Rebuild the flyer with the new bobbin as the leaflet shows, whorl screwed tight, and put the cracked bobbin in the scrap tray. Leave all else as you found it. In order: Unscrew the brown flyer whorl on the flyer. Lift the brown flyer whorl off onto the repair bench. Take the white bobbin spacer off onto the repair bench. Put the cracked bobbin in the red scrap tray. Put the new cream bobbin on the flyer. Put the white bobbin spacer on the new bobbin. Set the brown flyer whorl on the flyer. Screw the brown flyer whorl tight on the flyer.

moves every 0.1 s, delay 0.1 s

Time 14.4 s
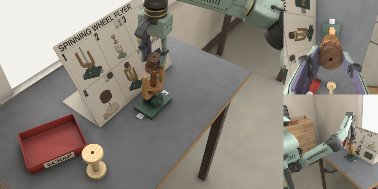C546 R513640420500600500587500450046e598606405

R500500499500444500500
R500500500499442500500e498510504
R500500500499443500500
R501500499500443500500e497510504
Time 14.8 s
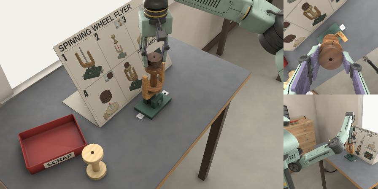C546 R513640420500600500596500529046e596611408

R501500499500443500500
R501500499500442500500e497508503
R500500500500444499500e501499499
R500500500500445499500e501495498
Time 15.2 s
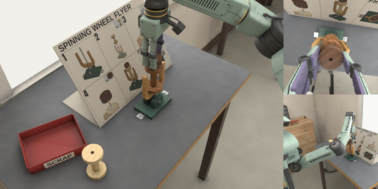C546 R513640420499600500542500591046e595615409

R501500500500444499500
R501500500500443500500e499503501
R501500500500443500500e502496499
R500500500500443500500e501497499
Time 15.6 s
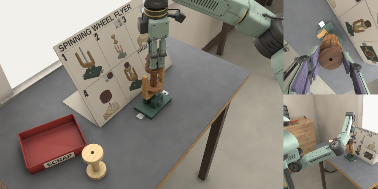C546 R513640420500600500463500593046e595615409

R500500500500442500500
R500500500500443500500e499501500
R500500500500444500500e502495498
R501500500501444500500
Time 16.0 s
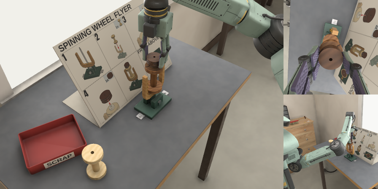C546 R513640420500600500406500534046e595615409

R500500500501443500500e499502501
R500500500500444500500e501495499
R500500500500443500500e501497499
R500500500500443500500
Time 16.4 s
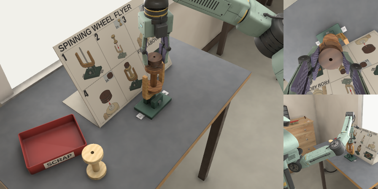C546 R513640420500600500411500454046e595614409

R500500500500447499500e496507502
R500500500500466500500
hold
hold
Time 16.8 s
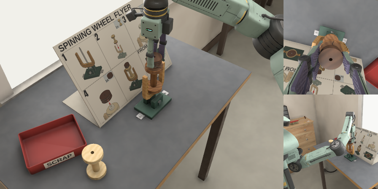C546 R513639420500600500462500407046e594616409

hold
R500500500500500500512
hold
hold
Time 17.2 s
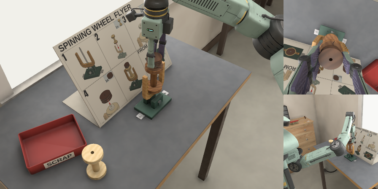C546 R513639420500600500464500407048e595616409

hold
hold
hold
R500500500500512500500
R500500500500534500500e502494498
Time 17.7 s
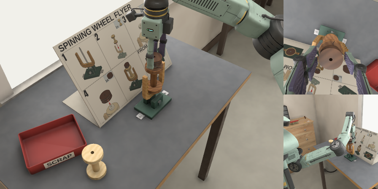C546 R513639420500600500464500407058e595616409

R500500500500550500500
R500500500500556500500e503491497
R500500500500557500500
R501500500500556500500e504491497
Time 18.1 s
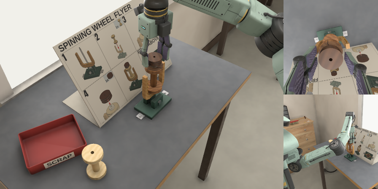C546 R513640420500600500415500447058e596613409

R500500500500556500500e504489496
R500500500500557500500
R500499500500556500500e503489495
R500500500500558500500
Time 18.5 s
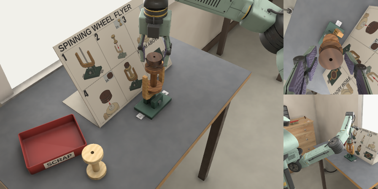C546 R513639420500600500403500526058e597609407

R500499500500556500500e503488494
R500500500500557500500
R500500500500556500500e501497498
R500500500500557501500
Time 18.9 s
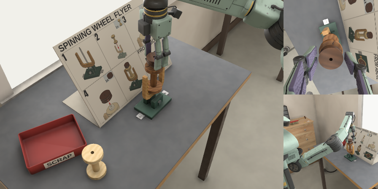C546 R513639420500600500455500589058e598605405

R500500500500557500500e500502501
R500500500500557500500
R500501500500557500500e500500500
R500500500500556500500e500502501
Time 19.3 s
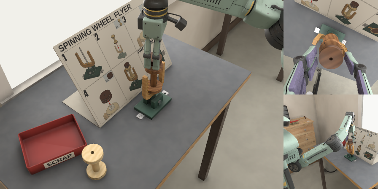C546 R513639420500600500536500593058e598605405

R500500500500557500500
R500500500500557500500e500500500
R500500500500556500500
R500500500500557500500e500501500
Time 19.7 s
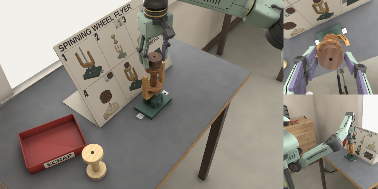C546 R513640420500600500593500537058e598605405

R500500500500557500500
R500500500500556501500e501499500
R500499500500544501500
R500500500500522500500e500502501
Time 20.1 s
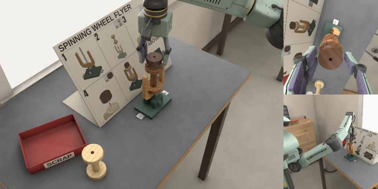C546 R513639420500600500590500456058e598604405

hold
hold
R500500500500499500483
hold
